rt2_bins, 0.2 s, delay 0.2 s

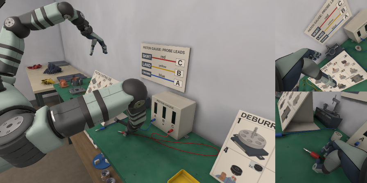R 534 -74 12, -18 43 -89, 93 37 -1, 12, tips 14 22 91, 14 57 92, 6 36 62, -9 34 55. L 543 148 450, 0 0 -100, -100 0 0, 81, tips 13 10 103, 18 -89 104, 3 -89 105, -11 -90 102. Base. Camera 42 -616 570, 68 63 -38, 68 -74 0

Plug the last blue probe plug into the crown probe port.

0 127 129 125 128 128 128 217 128 128 128 128 128 128 128 128 128 128 128 128 128 128 128 128 128 128 0 128 128 128 128 128 128 128 128 128 128 128 128 128 128 128
